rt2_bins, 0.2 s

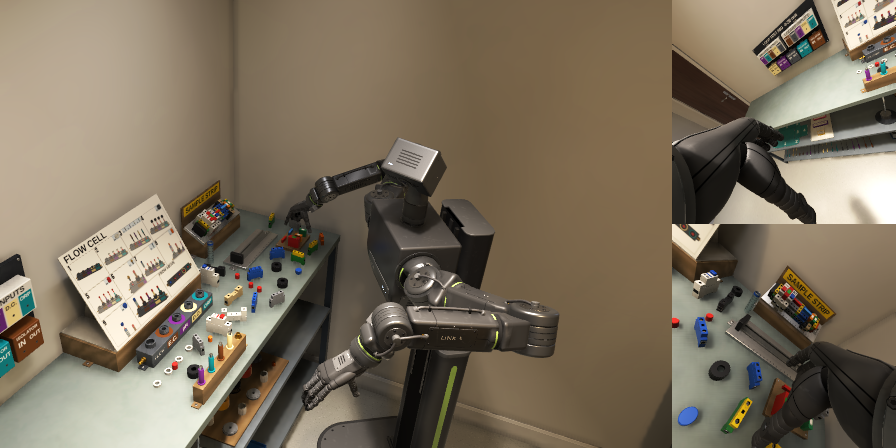R 266 -520 155, 0 0 -100, 79 -62 0, 61, tips 13 -11 103, 13 89 104, 5 37 63, -8 34 55, -18 33 50. L 361 465 351, 0 0 -100, -100 0 0, 81, tips 13 10 103, 18 -89 104, 3 -90 105, -11 -90 102, -24 -88 86. Base. Camera 589 1232 1193, -22 -84 -49, -97 21 8

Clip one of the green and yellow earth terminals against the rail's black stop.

0 127 128 126 128 128 128 63 128 128 128 128 128 128 128 128 128 128 128 128 128 128 128 128 128 128 128 128 128 0 128 128 128 128 128 128 128 128 128 128 128 128 128 128 128 128 128 128
